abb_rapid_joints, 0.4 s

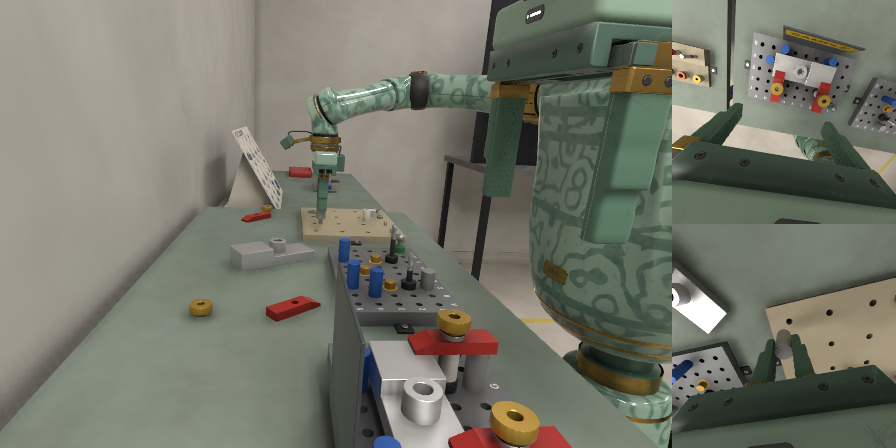R joints 104 56 -107 95 120 -93 65, 509 -338 68, 0 0 -100, 0 -100 0, 21. L joints 118 69 -93 113 148 -127 90, 420 343 224, -1 -1 -100, 0 -100 1, 110. Torso joints 310. Base. Camera 582 597 269, -11 -96 -25, -99 10 6
T_ROB_R: MoveAbsJ [104.5,56.5,-107.2,94.8,120.0,-92.6,65.2], vmax, fine, tool0;
T_ROB_R: g_MoveTo 20.9;
T_ROB_L: MoveAbsJ [118.0,69.2,-92.9,113.1,148.1,-126.7,89.9], vmax, fine, tool0;
T_ROB_L: g_MoveTo 110.0;
Set_torso [310.2];
Set_base [0.0,0.0,0.0];

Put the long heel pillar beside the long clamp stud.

T_ROB_R: MoveAbsJ [111.0,54.5,-110.2,111.8,121.3,-93.5,83.6], vmax, fine, tool0;
T_ROB_R: g_MoveTo 0.0;
T_ROB_L: MoveAbsJ [118.1,69.3,-92.9,113.1,148.3,-126.9,90.0], vmax, fine, tool0;
